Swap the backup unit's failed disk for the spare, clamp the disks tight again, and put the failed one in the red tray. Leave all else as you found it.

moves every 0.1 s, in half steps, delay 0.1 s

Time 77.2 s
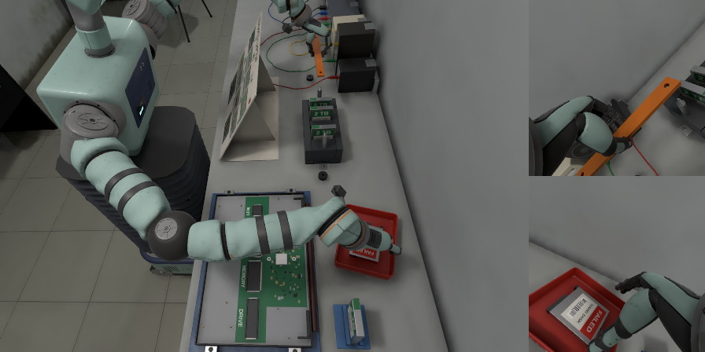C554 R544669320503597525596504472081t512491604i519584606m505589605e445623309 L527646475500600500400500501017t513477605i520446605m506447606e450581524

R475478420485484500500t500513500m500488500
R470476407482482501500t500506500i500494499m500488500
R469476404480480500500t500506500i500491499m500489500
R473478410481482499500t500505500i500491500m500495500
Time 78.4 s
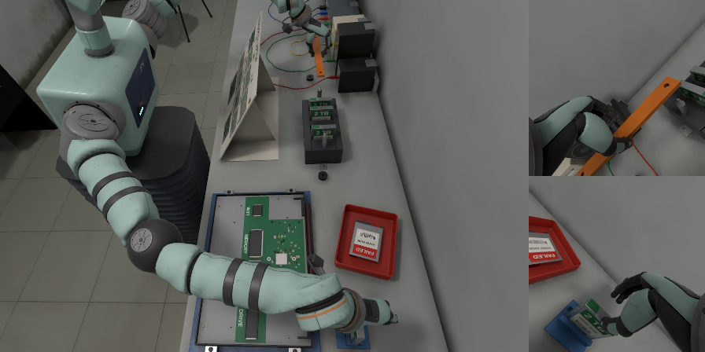C554 R533661281500600500600500497036t513516604i520565605m505565605e440619303 L527646475500600500400500501017t513477605i520446605m506447606e450581524

hold
hold
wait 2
R488500503500498500500t500503500i500499500m500498500
R481506505500496500500t500507499i500497499m500496499
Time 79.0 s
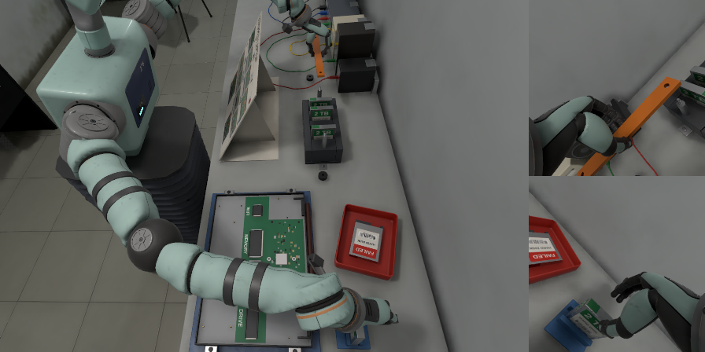C554 R532661281500600500600500497040t513513604i520565605m505566605e440619303 L527646475500600500400500501017t513477605i520446605m506447606e450581524

R485512505t500502500i500499500m500499500
R493516501m500499500
R497516503
R497514503t500501500i500498500m500497500
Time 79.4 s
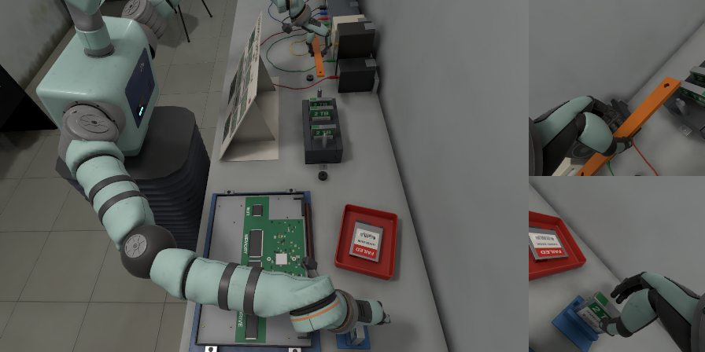C554 R530665281500600500600500499035t513516604i520564605m505563605e437621301 L527646475500600500400500501017t513477605i520446605m506447606e450581524

R497506501t500504500i500495500m500495500
Ri500495500m500495500
R497496503t500504500i500495500m500495500
Rt500503500i500495500m500495500
